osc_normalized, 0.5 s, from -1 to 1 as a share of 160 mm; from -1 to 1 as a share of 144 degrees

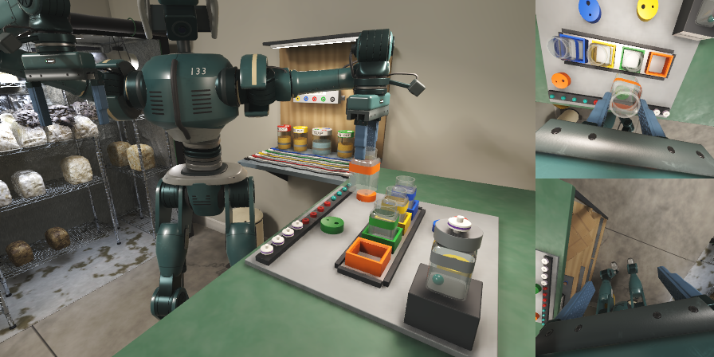R 398 -124 316, 0 0 -100, 0 -100 0, 110. L 336 470 222, 0 -1 -100, 80 -60 1, 46. Base. Camera 973 294 390, -94 -6 -34, -5 100 -3

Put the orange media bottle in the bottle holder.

[0.000, 0.000, 0.000, 0.000, 0.000, 0.000, -1.00, 0.637, -0.044, -0.114, 0.000, -0.001, 0.028, 0.27, 0.000, 0.000, 0.000]
